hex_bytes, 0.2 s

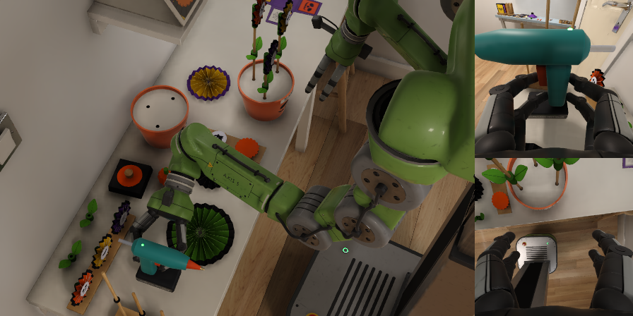R 201 1122 925, -22 97 12, 46 0 89, 122, tips 18 -69 147, 18 69 147, -18 69 147, -18 -69 147. L -183 1178 482, -32 34 -88, -95 -8 32, 41, tips 18 27 146, 18 -29 146, -18 -16 146, -18 28 146. Base. Camera 1301, -1 85 52, 100 1 0

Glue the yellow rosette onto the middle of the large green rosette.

80080080080080080007F8008008008008008008008008008008008008357C58335DB802770CB5800800800800800800800800800800800800800800800
